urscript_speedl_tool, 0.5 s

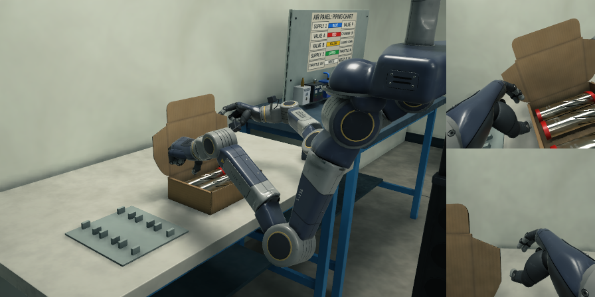R 22 438 1636, -78 58 -22, -55 -49 68, 46, tips 15 16 124, 23 77 125, 6 77 125, -10 40 66, -22 39 59. L -90 470 1278, -8 85 52, 76 39 -52, 46, tips 15 -16 124, 23 -77 126, 6 -78 125, -10 -40 66, -21 -39 59. Base. Camera 610, 1 31 95, 100 -4 0

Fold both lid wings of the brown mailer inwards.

speedl(in_tool([-0.002, 0.017, 0.014, -0.01, 0.01, 0.00]), a=5) # right
rq_move(132) # right
set_thumb([0.000, 0.000, 0.000]) # right
set_index([0.000, 0.000, 0.000]) # right
set_middle([0.000, 0.000, 0.000]) # right
set_ring([0.000, 0.000, 0.000]) # right
set_little([0.000, 0.000, 0.000]) # right
speedl(in_tool([-0.115, -0.180, -0.030, 0.25, 0.52, -0.06]), a=5) # left
rq_move(132) # left
set_thumb([0.000, 0.000, 0.000]) # left
set_index([0.000, 0.000, 0.000]) # left
set_middle([0.000, 0.000, 0.000]) # left
set_ring([0.000, 0.000, 0.000]) # left
set_little([0.000, 0.000, 0.000]) # left
set_base([0.000, 0.000, 0.000])
